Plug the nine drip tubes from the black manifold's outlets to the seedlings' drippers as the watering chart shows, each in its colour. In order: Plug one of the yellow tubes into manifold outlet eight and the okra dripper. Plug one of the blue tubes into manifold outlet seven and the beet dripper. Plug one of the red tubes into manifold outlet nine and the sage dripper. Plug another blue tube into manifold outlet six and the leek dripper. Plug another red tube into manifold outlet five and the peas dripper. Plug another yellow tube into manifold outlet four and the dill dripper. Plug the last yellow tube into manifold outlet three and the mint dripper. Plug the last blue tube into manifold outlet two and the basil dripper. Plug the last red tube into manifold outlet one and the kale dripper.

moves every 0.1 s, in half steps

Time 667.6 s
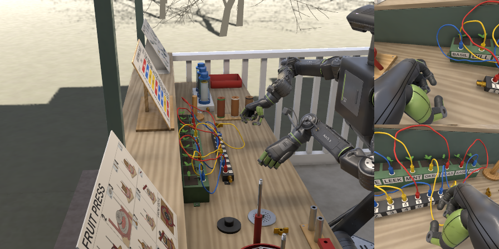C523 R568678670475589462417500555012t518528606i517566607m507543574r490540566l479539559e630630745 L570678580473589537580500559012t518472606i518434608m507457574r490460566l479461560e635646508

hold
hold
hold
hold
hold
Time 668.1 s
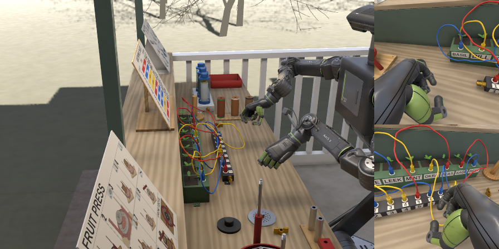C523 R568678670475589462417500555012t518528606i517566607m507543574r490540566l479539559e630630745 L570678580473589537580500559012t518472606i518434608m507457574r490460566l479461560e635646508

done
